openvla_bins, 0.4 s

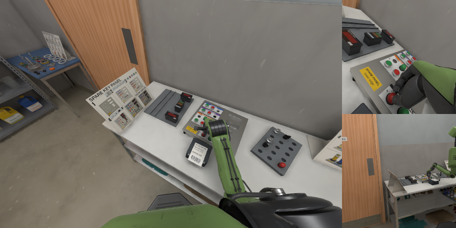R 207 107 696, 0 65 76, 27 -73 62, 8, tips 15 35 125, 24 57 126, 7 58 126, -10 40 66. Base. Camera 703, 0 -65 -76

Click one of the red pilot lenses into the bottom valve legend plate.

128 133 134 128 127 127 0 128 132 128 128 125 127 128 124 128 128 128 128 128 128 128
